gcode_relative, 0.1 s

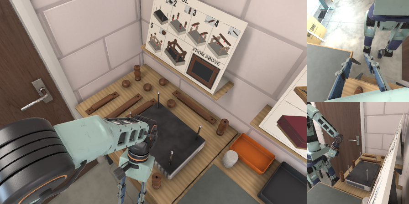R 326 -119 170, -48 -26 -84, -45 89 -2, 49. Base. Camera 274 -297 924, 42 46 -79, 73 -68 -1

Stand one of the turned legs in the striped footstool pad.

G91 G1 X5.8 Y-0.8 Z-3.0 A-0.4 B0.2 C6.8 S49.1
